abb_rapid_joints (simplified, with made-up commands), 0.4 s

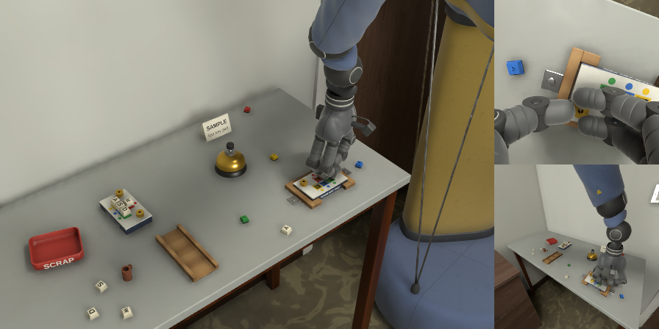R joints 109 30 139 138 33 -25 166, 249 -540 24, -1 0 -100, 73 -68 -1, 0, tips 0 -13 158, 15 6 159, -15 12 160. Torso joints 785. Camera 1293 -825 919, -77 7 -64, 9 100 0
MoveAbsJ [108.6,30.3,139.4,137.7,33.0,-25.1,166.4], v10, fine, tool0;
g_MoveTo 0.0;
Set_thumb [0.0,-13.1,157.9];
Set_index [15.2,6.0,159.0];
Set_middle [-15.2,12.1,159.8];
Set_torso [785.3];

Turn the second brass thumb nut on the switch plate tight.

MoveAbsJ [108.4,30.1,137.8,137.1,34.3,-23.9,151.1], v30, fine, tool0;
g_MoveTo 11.6;
Set_thumb [0.0,-20.3,158.3];
Set_index [15.2,15.6,159.2];
Set_middle [-15.2,18.7,159.8];
